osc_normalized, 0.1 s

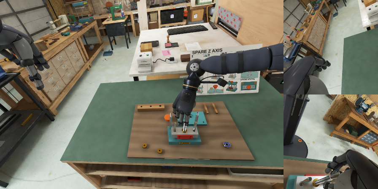R 458 -182 166, 0 0 -100, -50 87 0, 16, tips 15 31 124, 24 62 125, 6 62 125, -10 40 66, -22 39 60. L 584 221 497, 0 0 -100, -100 0 0, 96, tips 15 12 123, 21 -106 124, 4 -106 125, -13 -107 122, -28 -104 102. Base. Camera 188 97 646, 72 -26 -64, -44 -89 -13

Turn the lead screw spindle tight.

[0.000, 0.002, 0.005, -0.001, -0.001, 0.326, 0.67, 0.000, 0.000, 0.000, 0.000, 0.000, 0.000, 0.000, 0.000, 0.000, 0.000, 0.000, 0.000, 0.000, 0.000, 0.000, 0.000, 0.000, 0.000, 0.000, 0.000, 0.000, -1.00, 0.000, 0.000, 0.000, 0.000, 0.000, 0.000, 0.000, 0.000, 0.000, 0.000, 0.000, 0.000, 0.000, 0.000, 0.000, 0.000, 0.000, 0.000]
